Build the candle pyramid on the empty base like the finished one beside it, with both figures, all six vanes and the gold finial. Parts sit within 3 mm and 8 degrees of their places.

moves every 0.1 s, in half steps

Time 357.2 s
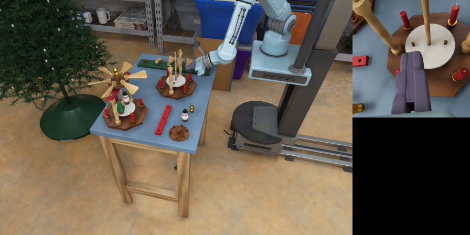C545 R507671505413547516518500598000e582580531

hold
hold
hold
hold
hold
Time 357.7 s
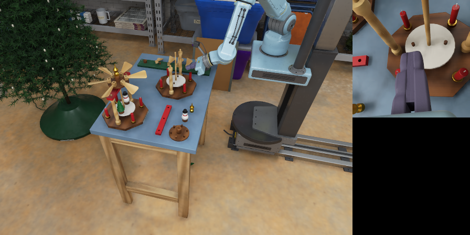C545 R507671505413547516518500598000e582580531

hold
hold
R520496495498500496536
R543492487494502494500
R569488479489502491500
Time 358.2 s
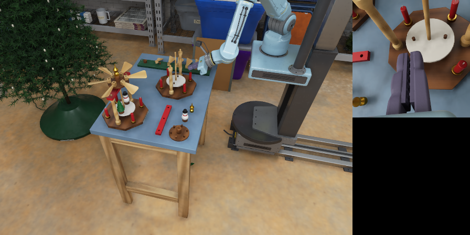C545 R512670504414549515519502598006e584578531

R588486471483502483500
R603488462470504470500
R615494449455506457500
R614500443446510448500
R614508441444514442500
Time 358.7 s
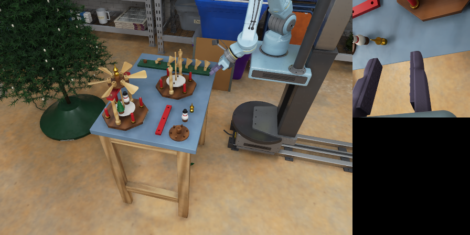C545 R540668492434575498527527592036e592566540

R610530446447526438500
R601554454455540435500
R582580470467550434500
R569596483479558435500e411568495
R561606487487560437500e403586493
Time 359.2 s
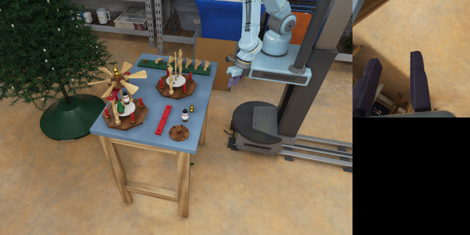C545 R565685482480596481576527559036e580574544

R557608490489560437500
R555608490489562437500
R553604488491562438500
R549608482490562441500
R538610473488564447500
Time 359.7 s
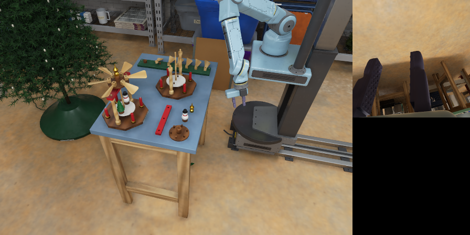C545 R580714478523592470597477505036e556604542

R515604455489562465500
R491598436491560483500
R469580428494550502500
R452564427497540518500e581516372
R446552428498534526500e589516379
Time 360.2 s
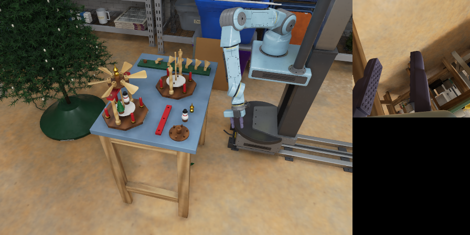C545 R576738462514586452585464461036e563620519

R447548432500532526500e594522389
R456538443500526522500
R467526456499520518500
R478514474501512510500
hold
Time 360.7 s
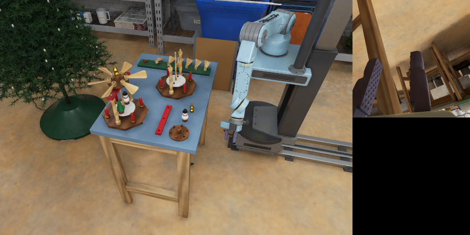C545 R566748448489586451579477443036e580627499

hold
R500498500500500502500
hold
hold
R500502500
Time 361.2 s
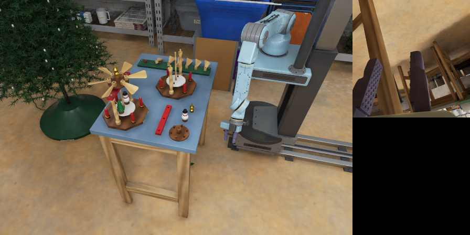C545 R566748448488586451579478443036e581627498

R500506500e500506500
R500512500e500512500
R500518500e500518500
R500524500e500526500
R500532500e500532500
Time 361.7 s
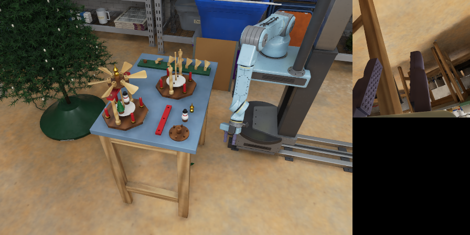C545 R566752448488586451579478443036e581631498

R500538500e500538500
R500542500e500542500
R500548500e500548498
R500546500e500544498
R500538498e500538500
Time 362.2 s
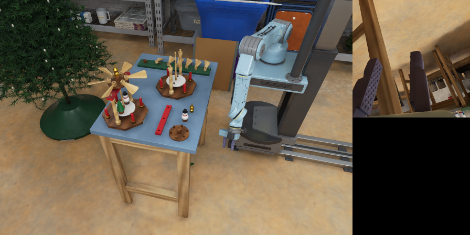C545 R566764448488586451579478443036e581643498

R500538500e500540500
R500540500e500540500
R500540500e500540500
R500540500e500540500
R500538500e500538500
